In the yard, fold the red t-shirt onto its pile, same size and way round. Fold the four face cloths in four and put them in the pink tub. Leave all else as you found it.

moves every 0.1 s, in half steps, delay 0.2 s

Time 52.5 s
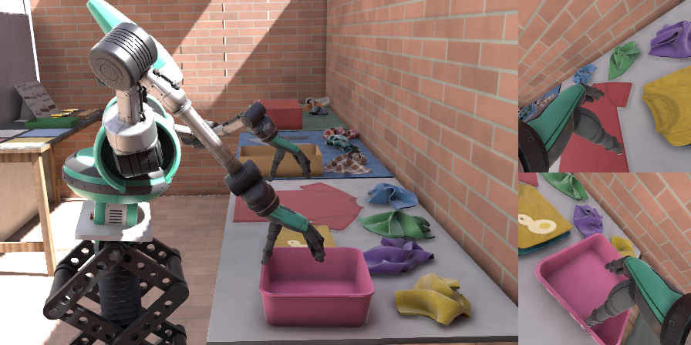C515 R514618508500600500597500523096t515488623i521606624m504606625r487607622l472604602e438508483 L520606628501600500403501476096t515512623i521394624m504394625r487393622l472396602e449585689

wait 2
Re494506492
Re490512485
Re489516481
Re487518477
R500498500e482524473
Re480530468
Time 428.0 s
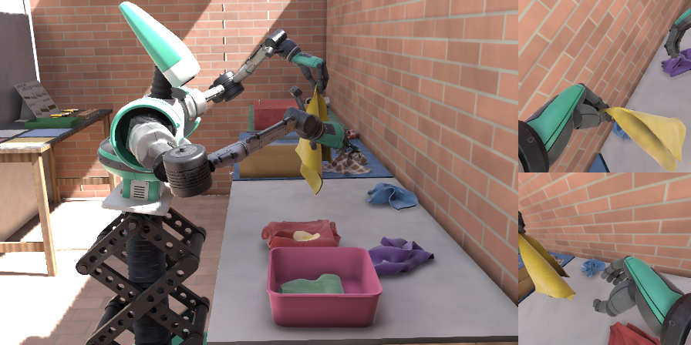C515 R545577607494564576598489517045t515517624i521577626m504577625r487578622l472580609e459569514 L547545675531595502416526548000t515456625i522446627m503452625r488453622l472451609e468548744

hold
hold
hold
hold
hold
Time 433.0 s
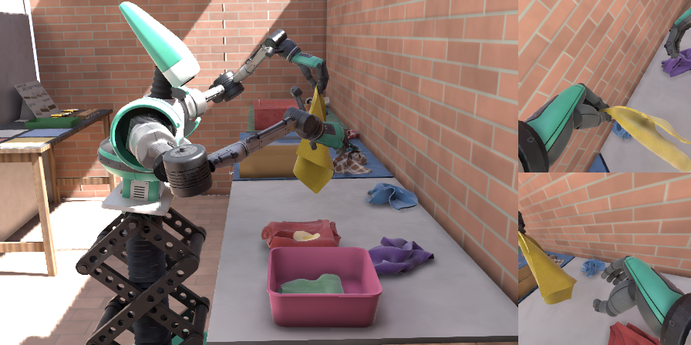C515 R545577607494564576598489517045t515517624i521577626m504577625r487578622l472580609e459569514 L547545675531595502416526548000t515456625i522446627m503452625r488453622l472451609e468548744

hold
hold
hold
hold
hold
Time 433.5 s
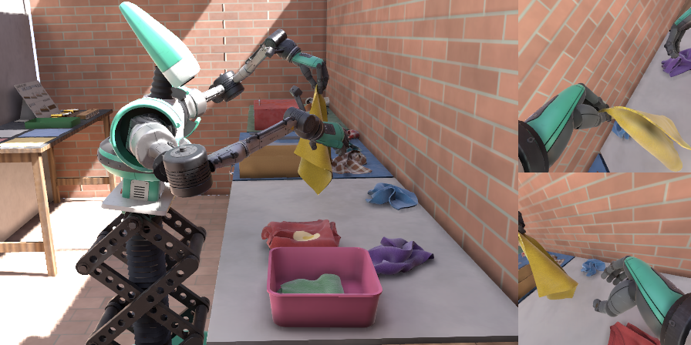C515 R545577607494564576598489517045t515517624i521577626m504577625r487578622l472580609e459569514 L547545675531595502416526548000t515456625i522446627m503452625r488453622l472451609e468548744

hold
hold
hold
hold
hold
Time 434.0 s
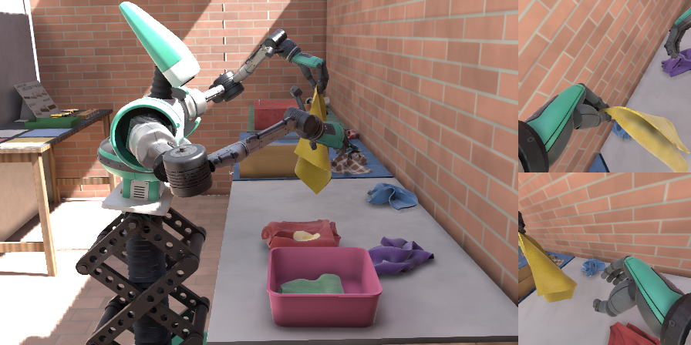C515 R545577607494564576598489517045t515517624i521577626m504577625r487578622l472580609e459569514 L547545675531595502416526548000t515456625i522446627m503452625r488453622l472451609e468548744

hold
hold
hold
hold
hold
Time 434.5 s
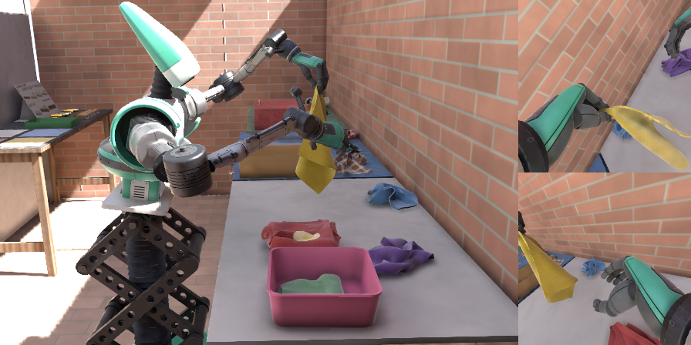C515 R545577607494564576598489517045t515517624i521577626m504577625r487578622l472580609e459569514 L547545675531595502416526548000t515456625i522446627m503452625r488453622l472451609e468548744

hold
hold
hold
hold
hold
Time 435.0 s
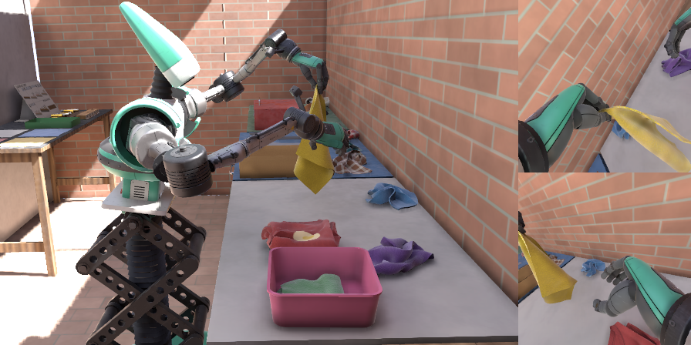C515 R545577607494564576598489517045t515517624i521577626m504577625r487578622l472580609e459569514 L547545675531595502416526548000t515456625i522446627m503452625r488453622l472451609e468548744

hold
hold
hold
hold
hold
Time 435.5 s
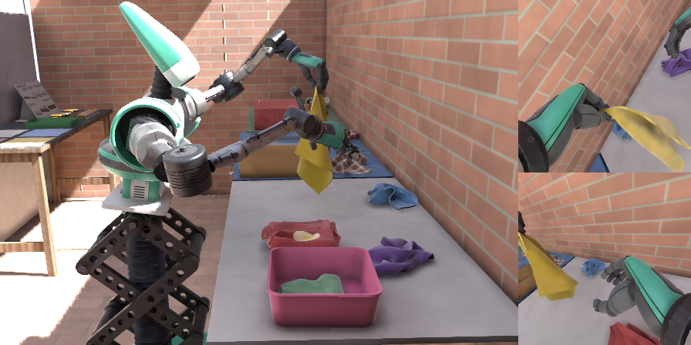C515 R545577607494564576598489517045t515517624i521577626m504577625r487578622l472580609e459569514 L547545675531595502416526548000t515456625i522446627m503452625r488453622l472451609e468548744

hold
hold
hold
hold
hold
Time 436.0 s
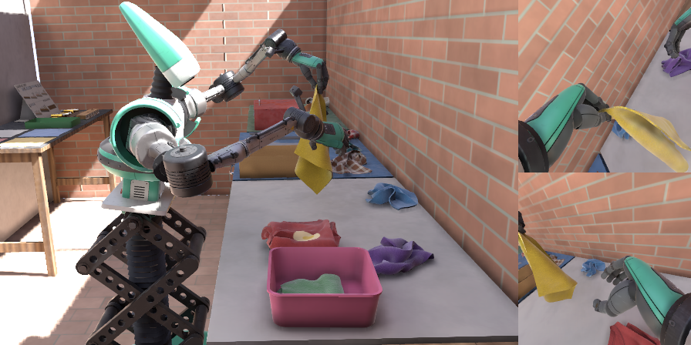C515 R545577607494564576598489517045t515517624i521577626m504577625r487578622l472580609e459569514 L547545675531595502416526548000t515456625i522446627m503452625r488453622l472451609e468548744

hold
hold
hold
hold
hold
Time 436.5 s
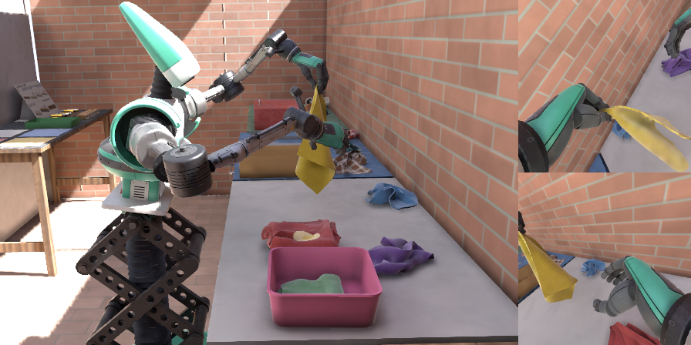C515 R545577607494564576598489517045t515517624i521577626m504577625r487578622l472580609e459569514 L547545675531595502416526548000t515456625i522446627m503452625r488453622l472451609e468548744

hold
hold
hold
hold
hold
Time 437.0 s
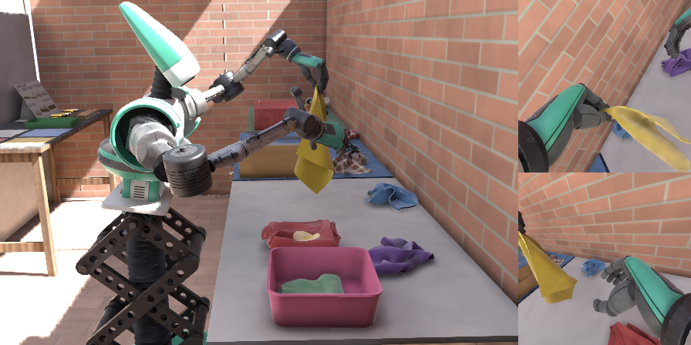C515 R545577607494564576598489517045t515517624i521577626m504577625r487578622l472580609e459569514 L547545675531595502416526548000t515456625i522446627m503452625r488453622l472451609e468548744

hold
hold
hold
hold
hold
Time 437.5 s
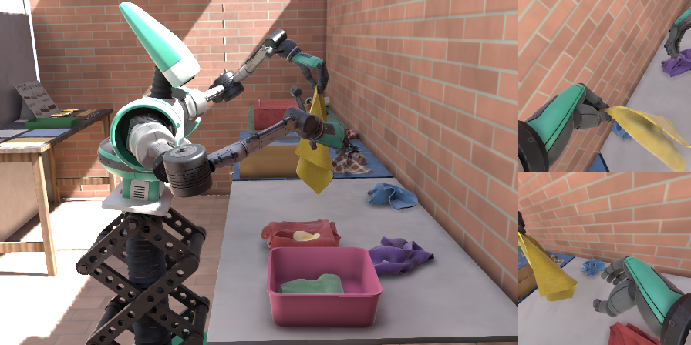C515 R545577607494564576598489517045t515517624i521577626m504577625r487578622l472580609e459569514 L547545675531595502416526548000t515456625i522446627m503452625r488453622l472451609e468548744

R499500507502504499500t500502500i500499500r500497500l500497500 L500500500502496499500
R498502514502506499500t501507499i500496499m500499500 L502500504502490499500
R497504521504508498500t500502500i500498500m500498500 L502500504500486500500
R497504526504510498500t500505500i500497500e503492501 L501498506500484500500
R496502529504512498500t500498500i501500500 L501498506500482500500
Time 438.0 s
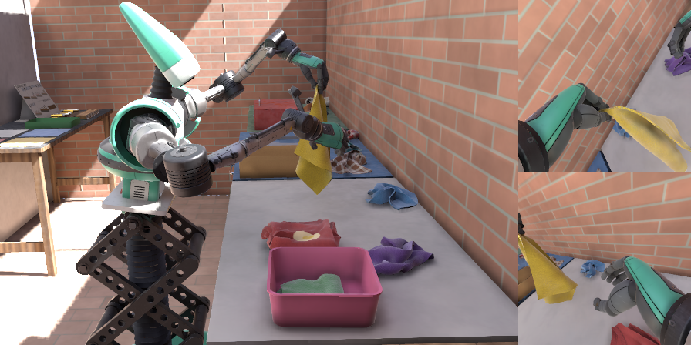C515 R545578608496564577598489514040t515520624i521574625m504576625r487575622l472577609e459569514 L547545675531595504414526545000t515456625i522446627m503452625r488453622l472451609e468548744

R496502529505512497500 L503498507500480500500
R496504529505512497500i500501500 L503500507500478500500
R497504530505514497500t500499500 L503500507502478499500
R497504530504514498500 L503500507502480499500
R497504530504512498500 L503500507500480500500
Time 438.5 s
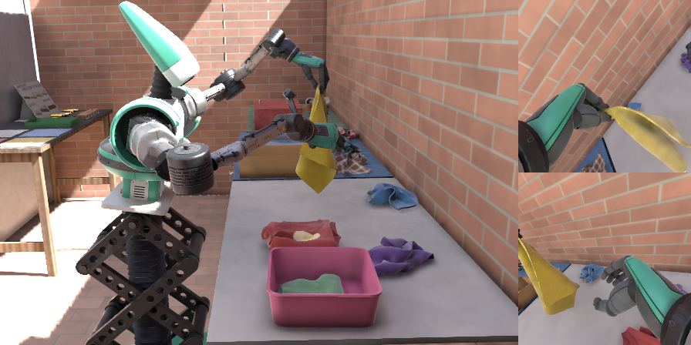C515 R544579616506560579599487503040t515519624i521574625m504575625r487575622l472577609e461569515 L548545677530595509408526529000t515456625i522446627m503452625r488453622l472451609e469546743

R497504530503512496500 L503498507500480500500
R497504530505512496500 L503498507500480500500
R497502530505514497500 L503498507500478500500
R497502530505512497500 L501500506500478500500
R497502530503512496500 L503498507502480499500
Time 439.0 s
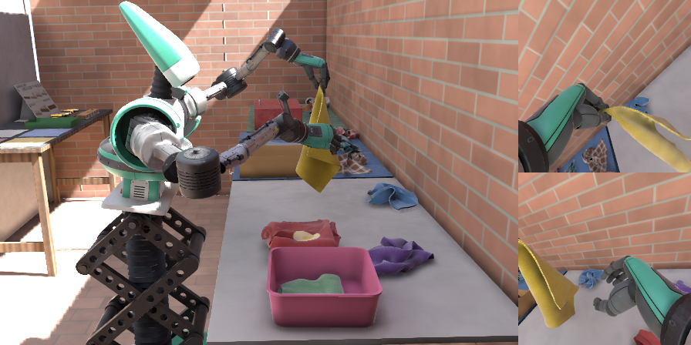C515 R544580624516557580598484492040t515519624i521574625m504575625r487575622l472577609e465572517 L549545679528595514404526512000t515456625i522446627m503452625r488453622l472451609e471545740

R496506529503512496500 L503498507502480499500
R497504530505514496500e524516522 L503498507500480500500
R497504530505514496500 L503500507500478500500e505486488
R497502530503512496500 L503500507500478500500
R497502530503512496500 L503498505500480500500
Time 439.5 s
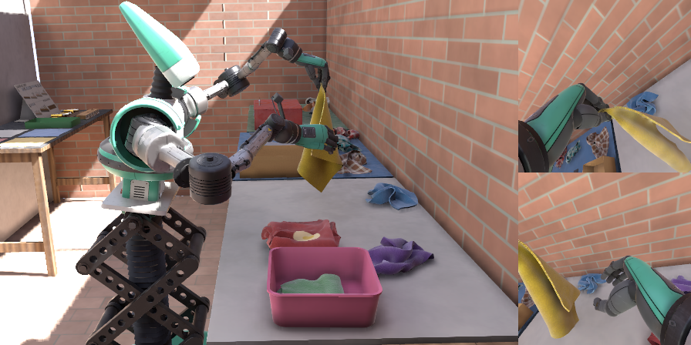C515 R544581632527554580596482480040t515519624i521574625m504575625r487575622l472577609e470577523 L550545682525595519404526494000t515456625i522446627m503452625r488453622l472451609e474543737

R497504530503512496500 L502500508501480502500
R495504531505512496500 L503498507503480501500
R497504530505512496500 L503498507502478499500
R497504530503512496500 L503500507500478500500
R497504530503512496500 L503500507500480500500
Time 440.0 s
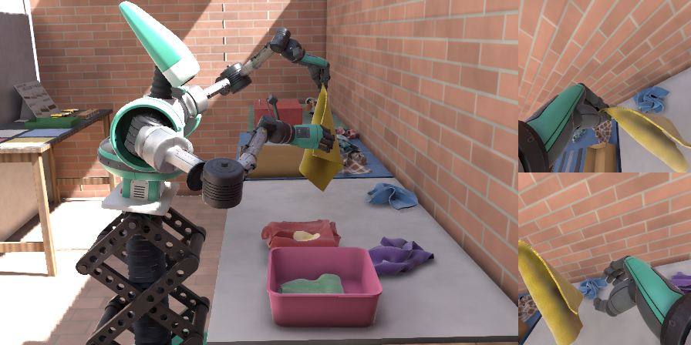C515 R543582640538550578593479469040t515519624i521574625m504575625r487575622l472577609e476582530 L551545684520595523406526477000t515456625i522446627m503452625r488453622l472451609e476540734

R497504530503512496500 L503498507500480500500
R497504530503512496500 L503498507500480500500
R497504530503512496500 L503500507500480500500e502482486
R498504528503512496500e522510540 L503500507502482499500e498478487
R499504525501510497500e517506536 L501498506502484499500e498480487
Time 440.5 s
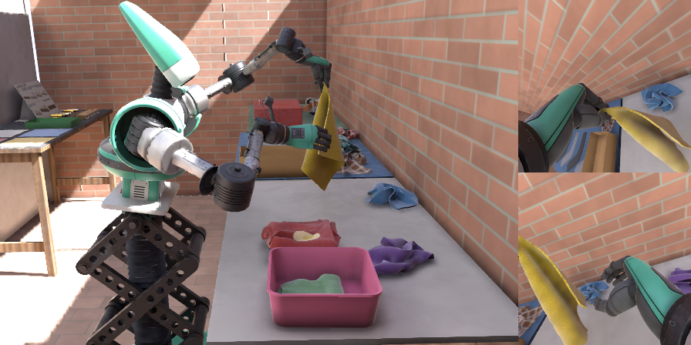C515 R543583647547547574588477459040t515519624i521574625m504575625r487575622l472577609e482587540 L552545686516595526412526460000t515456625i522446627m503452625r488453622l472451609e478538730

R498500519501508497500e511504528 L500498504500486500500
R496502515501506497500 L501498502500490500500e498486492
L501498502500494500500e499490494
Le497494499
hold
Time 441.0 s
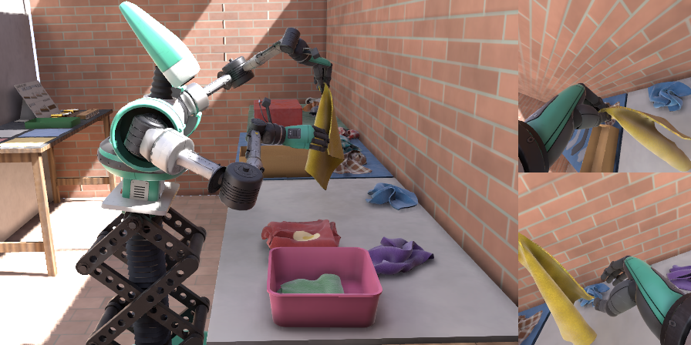C515 R543584652554545571584475452040t515519624i521574625m504575625r487575622l472577609e486589549 L552545687513595528418526449000t515455625i522446627m503452625r488453622l472451609e478534727

hold
hold
hold
hold
hold
